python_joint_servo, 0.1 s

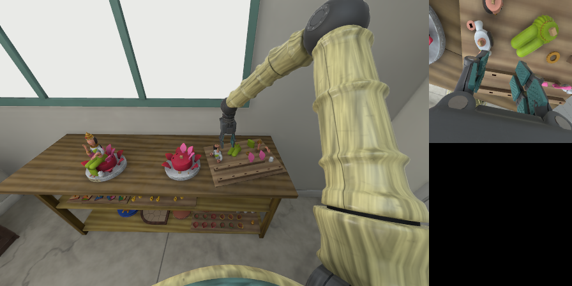R joints 133 23 11 93 -32 -47 26, 791 -332 139, -5 1 -100, -18 -98 0, 51. Torso joints 641. Base. Head -19 38. Camera 132 -28 702, 75 -25 -61, -32 -95 0
arm.servo_j([2.314, 0.395, 0.192, 1.628, -0.563, -0.826, 0.447])
arm.gripper.move(0.051)
torso.move(0.641)
base.move(0.000, 0.000, 0.000)
head.move(-0.329, 0.660)

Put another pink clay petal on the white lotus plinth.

arm.servo_j([2.340, 0.469, 0.146, 1.656, -0.604, -0.825, 0.361])
torso.move(0.640)
